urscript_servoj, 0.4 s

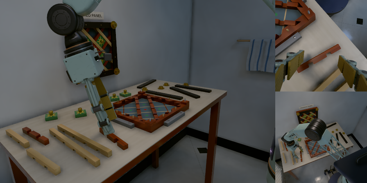R joints -42 43 94 0 60 -1, 566 493 76, -22 -20 -95, -68 74 1, 97. Torso joints 23. Base. Camera 92 876 359, 64 -71 -29, -75 -66 -3
servoj([-0.7405, 0.7538, 1.6431, 0.0082, 1.0461, -0.0094])
rq_move(115)
set_torso([0.023])
set_base([0.000, 0.000, 0.0000])

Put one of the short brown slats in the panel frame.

servoj([-0.8320, 0.8548, 1.5288, -0.1862, 1.1997, -0.2842])
rq_move(26)
set_base([0.000, 0.000, 0.0001])
